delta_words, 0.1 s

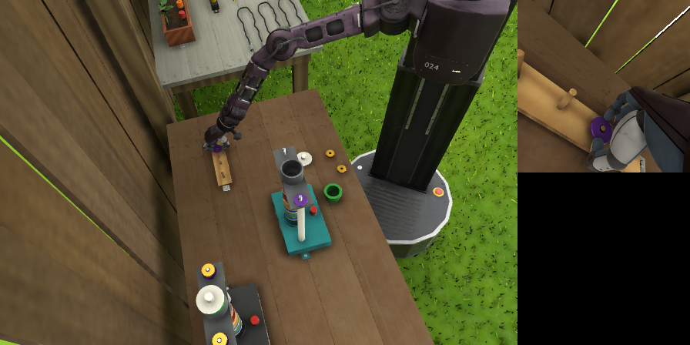R -265 1081 820, 0 100 0, -99 0 -13, 18, tips 14 17 90, 14 59 91, 5 37 60, -8 34 53, -17 33 48. Base. Camera 1099, -9 83 55, 99 10 0

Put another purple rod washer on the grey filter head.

R up 4 close 15t500504499i501496499m500500498r500500499l501500499 B500500500
